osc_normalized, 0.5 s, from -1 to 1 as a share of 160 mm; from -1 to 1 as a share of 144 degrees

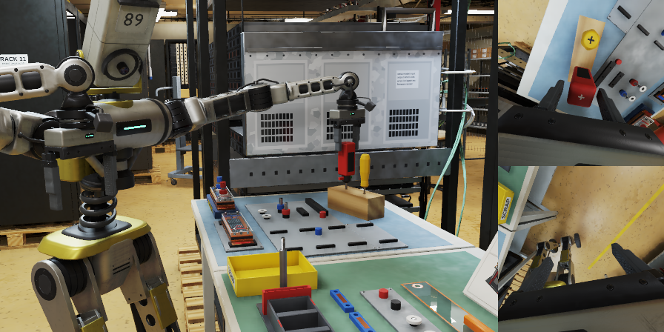R 272 -297 230, 0 0 -100, 0 -100 0, 110. L 418 641 206, 0 0 -100, -48 -88 0, 62. Base. Camera 956 -863 424, -51 84 -17, 86 51 -2

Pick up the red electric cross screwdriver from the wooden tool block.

[0.000, 0.000, 0.000, 0.000, 0.000, 0.000, -1.00, -0.001, 0.001, -0.289, -0.001, 0.000, 0.000, -0.13, 0.000, 0.000, 0.000]
